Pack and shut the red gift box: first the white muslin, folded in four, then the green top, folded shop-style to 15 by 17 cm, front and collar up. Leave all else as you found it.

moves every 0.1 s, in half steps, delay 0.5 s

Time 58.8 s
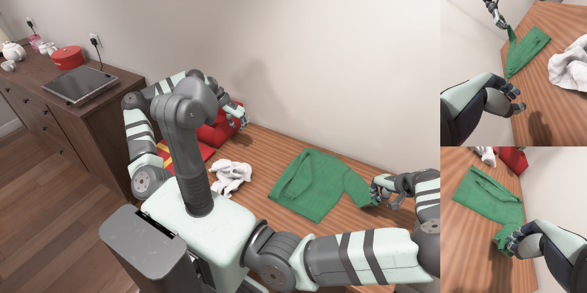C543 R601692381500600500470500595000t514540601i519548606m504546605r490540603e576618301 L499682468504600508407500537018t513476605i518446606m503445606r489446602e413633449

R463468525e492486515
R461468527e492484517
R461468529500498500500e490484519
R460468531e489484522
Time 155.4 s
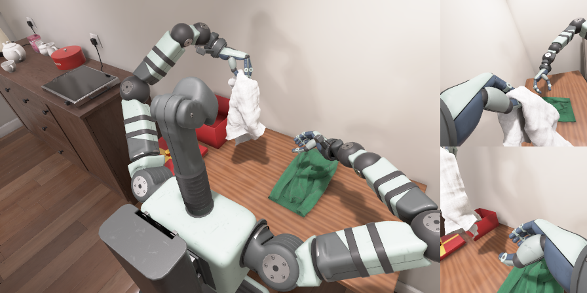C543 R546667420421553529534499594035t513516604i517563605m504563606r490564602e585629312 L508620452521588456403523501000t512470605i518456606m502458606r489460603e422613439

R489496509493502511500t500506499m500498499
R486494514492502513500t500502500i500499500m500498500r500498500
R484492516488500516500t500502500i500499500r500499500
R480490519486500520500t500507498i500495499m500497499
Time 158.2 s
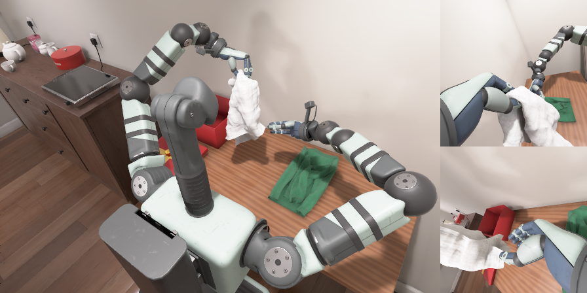C543 R527659438403508523524556580029t513518605i517560605m504560605r490561602e583629336 L508620452521588456403523501000t512470605i518456606m502458606r489460603e422613439

hold
hold
hold
hold
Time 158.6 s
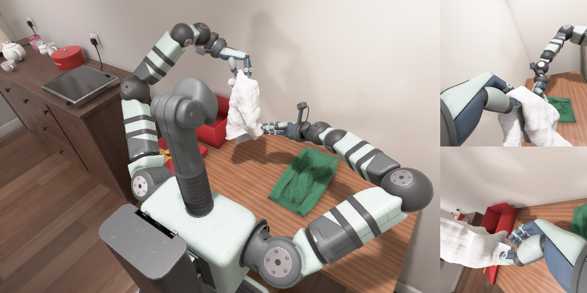C543 R522660438403508523524556580029t513518605i517560605m504560605r490561602e582628338 L508620452521588456403523501000t512470605i518456606m502458606r489460603e422613439

hold
Rt500504500i500497500m500496500r500496500
Rt500506500i500495500m500495500r500494500
Rm500495500
Rt500505500i500495500m500495500r500494500
Rt500505500i500495500m500495500r500494500
Rt500505500i500495500m500495500r500494500
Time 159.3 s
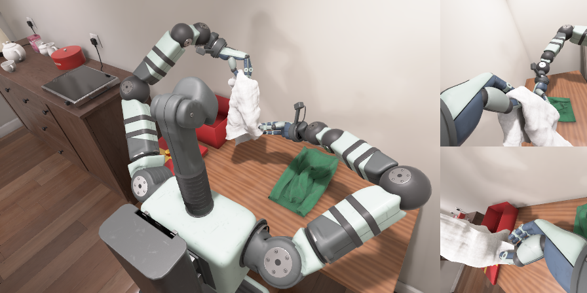C543 R520660438403508523524556580029t513518605i517560605m504560605r490561602e582628339 L508620452521588456403523501000t512470605i518456606m502458606r489460603e422613439

Rt500505500i500495500m500495500r500494500
Rt500505500i500495500m500495500r500494500
Rt500505500i500495500m500495500r500494500
Rt500505500i500495500m500495500r500494499
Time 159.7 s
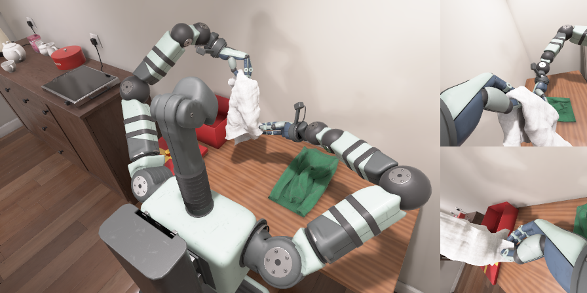C543 R520660438403508523524556580017t513525605i517554605m504554605r490553603e582628339 L508620452521588456403523501000t512470605i518456606m502458606r489460603e422613439

Rt500506500i500495500m500494500r500494499
Rt500506500i500494500m500494500r500495500
Rt500508499i500493498m500494499
Rt500507499i500496499m500498499
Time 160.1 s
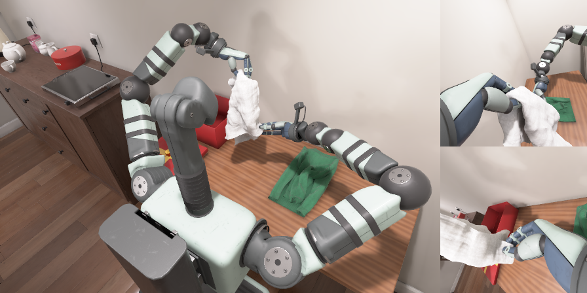C543 R520660438403508523524556580007t513530605i517549605m504549606r490547603e582628339 L508620452521588456403523501000t512470605i518456606m502458606r489460603e422613439

Rt501519493i499490496m500494496
Rt503533486i498483492m501489494
Rt505539480i498478489m501486493
hold
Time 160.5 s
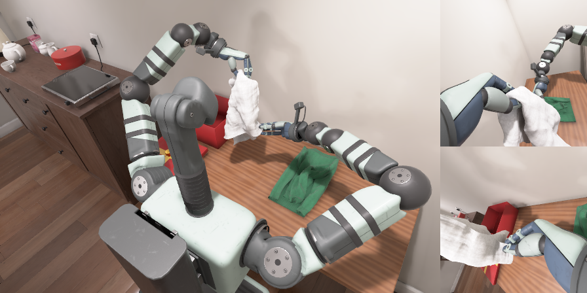C543 R520660438403508523524556580000t513532606i518545606m504543607r489540602e582628339 L508620452521588456403523501000t512470605i518456606m502458606r489460603e422613439

hold
hold
hold
hold
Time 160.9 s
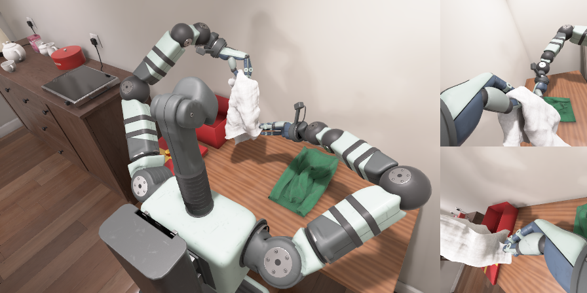C543 R520660438403508523524556580000t513533606i518544606m504544607r490539603e582628339 L508620452521588456403523501000t512470605i518456606m502458606r489460603e422613439

hold
hold
hold
hold
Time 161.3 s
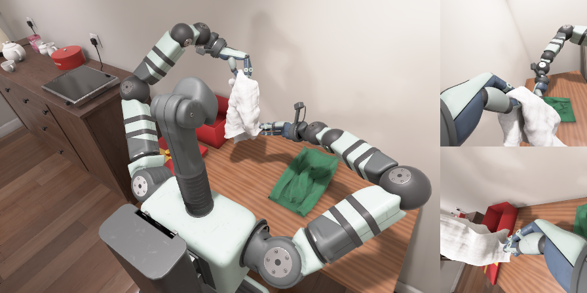C543 R520660438403508523524556580000t513534606i518544606m503542607r490539603e582628339 L508620452521588456403523501000t512470605i518456606m502458606r489460603e422613439

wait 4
R501484496503498496500 L491500505498498500500
R505470493507498491500 L479502513496496501500
R505458493509498489500 L472502516496496501500
R505454495510496487500 L470504518496496502500
R505448495510496485500 L469504522494494503500
R505444495512496482500 L467506522494494503500e498502500
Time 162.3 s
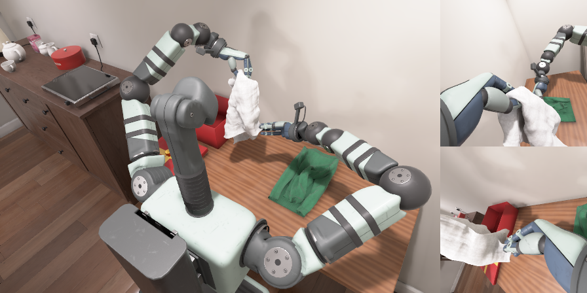C543 R520660438403508523524555580000t513534606i518544606m503542607r490539603e582628339 L508621452521588456403523500000t512470605i518456606m502458606r489460603e422613439

R504438498514496482500 L466508520494494503500
R504434498514496480500 L470508520492494503500
R502432498515496478500 L474508517492492503500
R498432498515496478500 L479510513493492505500
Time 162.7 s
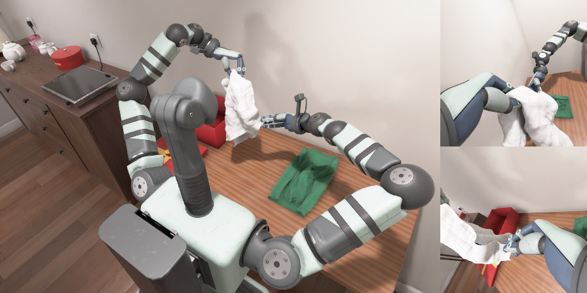C543 R522651438404516521526547584000t513534606i518544606m503542607r490538603e580623336 L502622456521586454403522496000t512470605i518456606m502458606r489460603e419614439

R496432499513492478500 L483510506493494505500
R494434501513490476500 L488510504492494503500
R491436505513490476500 L490514503492494503500
R485438508513490476500 L492514503494494503500
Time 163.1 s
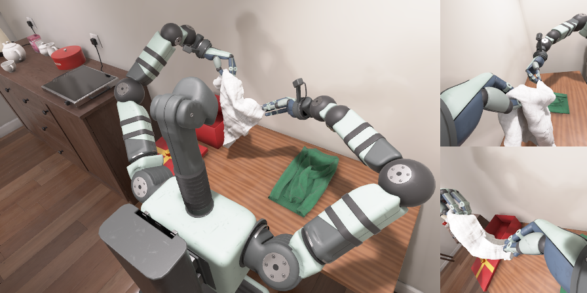C543 R523637437406528521530534589000t513534606i518544606m503542606r490538603e576617333 L495623462522584450402520490000t512470605i518456606m502458606r489460603e417614439

R481444510511490478500 L492512501494496503500
R479448511511492478500 L494510497494496503500
R481452510510492481500 L496510497494496503500
R483458508508492485500 L496510497494496503500
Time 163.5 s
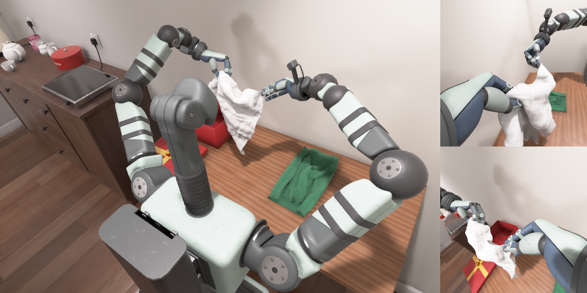C543 R522623438411542519529519594000t513534606i518544606m503541606r490538603e570609333 L492626463522581446403516484000t512470605i518456606m502458606r489460603e415615439

R485464508508494487500 L498510496496496502500
R487472506507496489500 L499506496
R492484501503498494500 L499502496498498500500
R498494498
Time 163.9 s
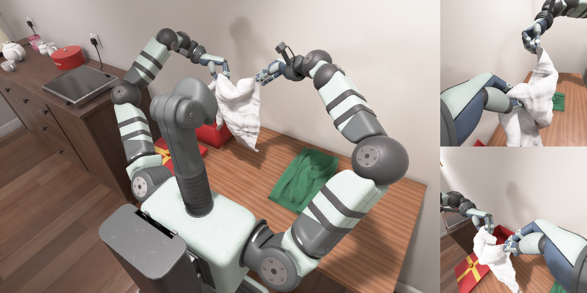C543 R518612441418555517525507597000t512534606i518544606m503541606r490538603e562603336 L490629464523579444403514480000t512470605i518456606m502458606r489460603e413618440

hold
hold
hold
hold
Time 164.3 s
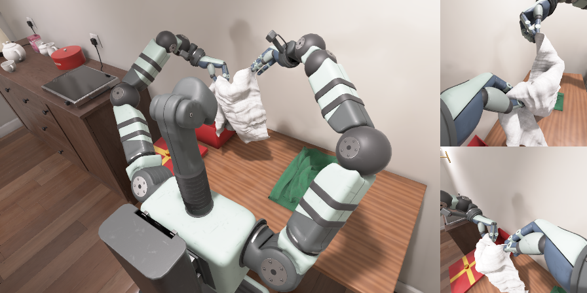C543 R515606443423561516521500598000t512534606i518543606m503541606r490538603e555599339 L490631464523578442403512478000t512470605i518456606m502458606r489460603e411619441

R501498494 L501498496
hold
L501500494
hold
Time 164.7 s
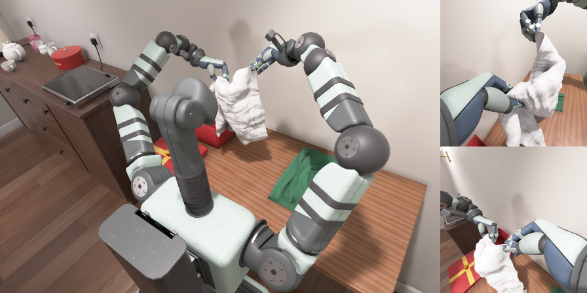C543 R515605443423562516521500598000t512534606i518543606m503541606r490538603e555599340 L490631464523578441403512477000t512470605i518456606m502458606r489460603e411620441

hold
hold
Lt505466483i497521490r501501499
Lt503478490i499510495m501502497r500493501
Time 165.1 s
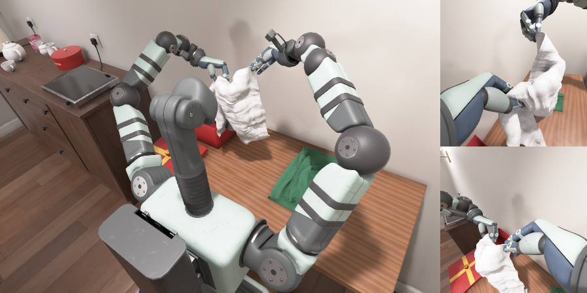C543 R515605443423562516521500598000t512534606i518543606m503541606r490538603e555599340 L490631464523578442403512477000t512470605i518456606m502458606r489460603e411620441

L500496498t501503498i500487501m501487500r498482501
Lt500521500i500475500m500473500r500473500
Lt500526499i499473499m501476499r501474499
Lt500523500m501485499r501485498
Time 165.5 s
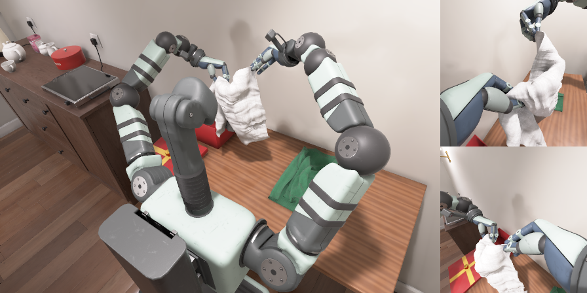C543 R515605443423562516521500598000t512534606i518543606m503541606r490538603e555599340 L490631464523578441403512477000t512470605i518456606m502458606r489460603e411620441

Lt500510499m501492499r501492498
Lt500503500
Lr501498500
hold
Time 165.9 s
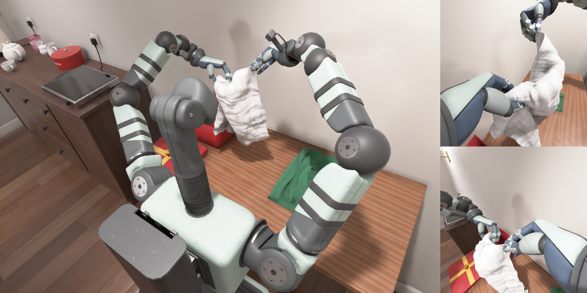C543 R515605443423562516521500598000t512534606i518543606m503541606r490538603e555599340 L490631464523578441403512477025t513478605i519441607m503441607r488440604e411620441

hold
L499498496
hold
L498496498
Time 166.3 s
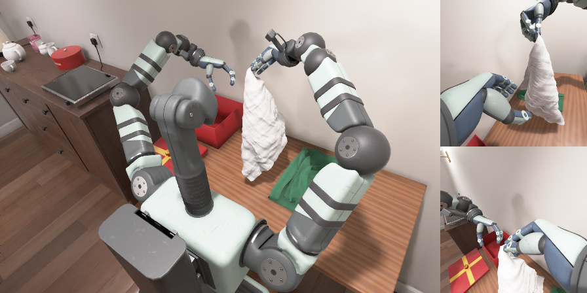C543 R515605443423562516521500598000t512534606i518543606m503541606r490538603e555599340 L490631464523578441403512477053t512494604i518428605m504429605r489428602e411620441

hold
hold
L499498496
hold
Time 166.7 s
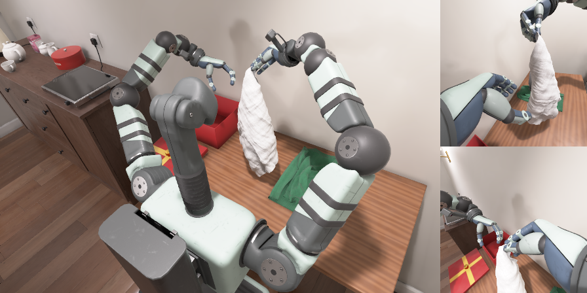C543 R515605443423562516521500598000t512534606i518543606m503541606r490538603e555599340 L490631464523578441403512477053t513494604i518428605m504428605r490428602e411620441

hold
hold
hold
hold
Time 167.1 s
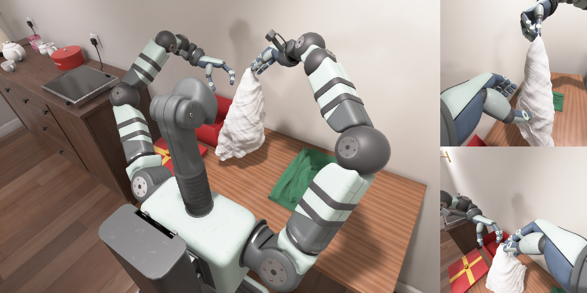C543 R515605443423562516521500598000t512534606i518543606m503541606r490538603e555599340 L489630464523578441403512477053t513494604i518428605m504428605r490428602e411619441

Le495494493
Le489492489
L500498498e486490488
R500494498 L494492503498500502500
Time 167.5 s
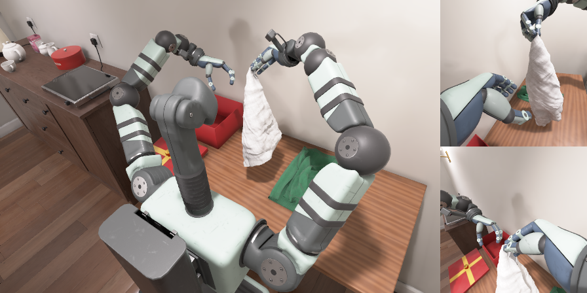C543 R515605443423562516521500598000t512534606i518543606m503541606r490538603e555599340 L489630464523578441403512477053t513494604i518428605m504428605r490428602e411619441

R498488498 L485486506496500502500
R496484499 L483484510494498501500
R496482501 L479486513492498501500
R496480501 L478488515492498503500
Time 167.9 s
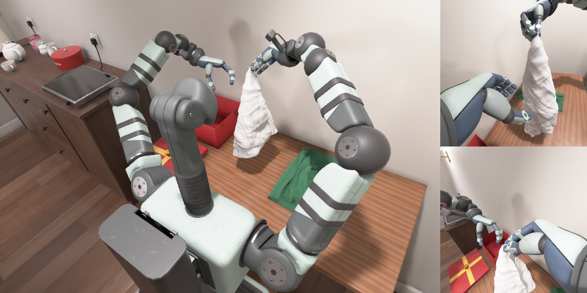C543 R515605443423562516521500598000t512534606i518543606m503541606r490538603e555599340 L489630464523578442403512477053t513494604i518428605m504428605r490428602e411619441

R496480501502500500500 L476490515490496503500
R496480501 L476494515490496501500
R496480501 L474498517488494502500
R494482501 L472506518488488500500
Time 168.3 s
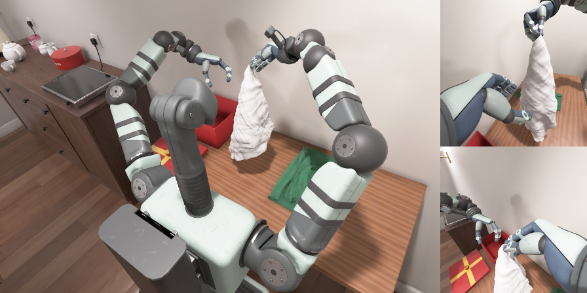C543 R515603443423562516521500598000t512534606i518543606m503541606r490538603e554599340 L486628466523576439403510476053t513494604i518428605m504428605r490428602e410616438

R494484501 L472514516488484498500
R494484501 L469526512488482498500
R494486501 L469536512488480498500
R496486501 L471546510487480496500
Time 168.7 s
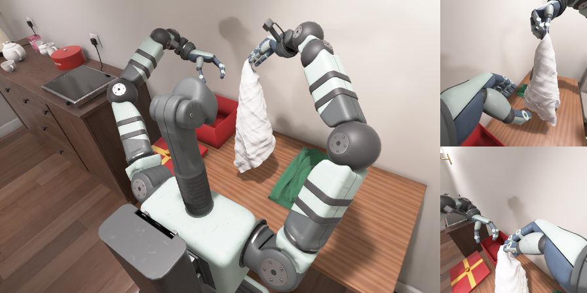C543 R514599444423562517521500598000t512534606i518543606m503541606r490538603e551598342 L481626471523571434404506473053t513494604i518428605m504428605r490428602e412614437

R496488501 L475552509487482496500
R496490499 L475556507488482498500
R498490498 L478558503490484497500
R498492498 L480558503492486497500
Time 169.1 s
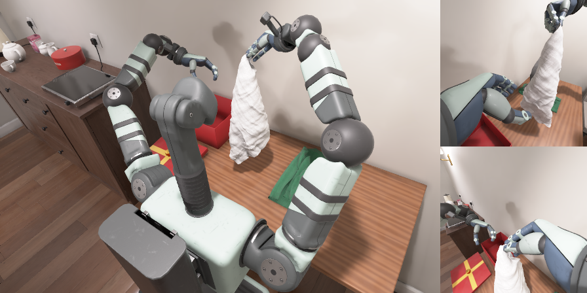C543 R512595445423562517521500598000t512534606i518543606m503541606r490538603e549598344 L475630474533564431408504460053t513494604i518428605m504428605r490428602e406618438

R496494499 L482554502492486497500
R498494498 L486550500492488497500
R500496498 L490540499494492499500
L494522497498496500500
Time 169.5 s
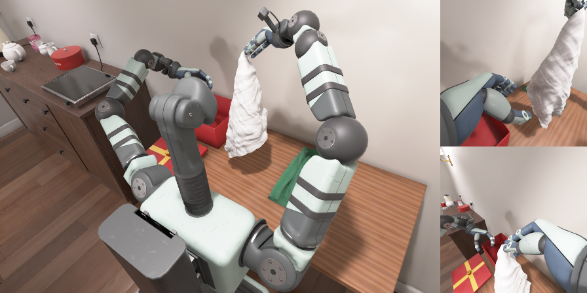C543 R511593446423562516521500598000t512534606i518543606m503541606r490538603e547597346 L470640477543557430414502449053t513494604i518428605m504428605r490428602e395631439

L499506496500498500500
hold
hold
hold
